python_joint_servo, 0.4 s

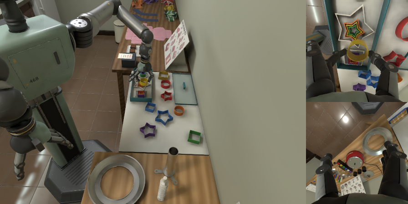R joints 145 38 -126 122 -70 36 76, 440 -205 355, 0 0 -100, 0 100 0, 126, tips 0 -75 145, 23 74 147, 0 74 147, -23 74 147. L joints 76 115 -99 121 -70 -4 -48, 209 551 94, -3 -3 -100, 79 61 -4, 52, tips 0 37 145, 23 -96 135, 0 -32 147, -23 -94 137. Torso joints 772. Base. Camera 860 -241 896, -41 58 -70, 79 61 5
right.servo_j([2.526, 0.671, -2.198, 2.124, -1.226, 0.621, 1.328])
right.gripper.move(0.126)
right.move_thumb(0.000, -0.075, 0.145)
right.move_index(0.023, 0.074, 0.147)
right.move_middle(0.000, 0.074, 0.147)
right.move_ring(-0.023, 0.074, 0.147)
left.servo_j([1.328, 2.007, -1.725, 2.109, -1.216, -0.067, -0.840])
left.gripper.move(0.052)
left.move_thumb(0.000, 0.037, 0.145)
left.move_index(0.023, -0.096, 0.135)
left.move_middle(0.000, -0.032, 0.147)
left.move_ring(-0.023, -0.094, 0.137)
torso.move(0.772)
base.move(0.000, 0.000, 0.000)

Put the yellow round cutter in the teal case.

right.servo_j([2.529, 0.670, -2.198, 2.121, -1.228, 0.626, 1.325])
left.servo_j([1.295, 2.134, -1.748, 1.954, -1.165, 0.010, -1.111])
left.gripper.move(0.037)
left.move_thumb(0.000, 0.034, 0.144)
left.move_index(0.023, -0.097, 0.134)
left.move_middle(0.000, -0.028, 0.146)
left.move_ring(-0.023, -0.098, 0.133)
torso.move(0.770)
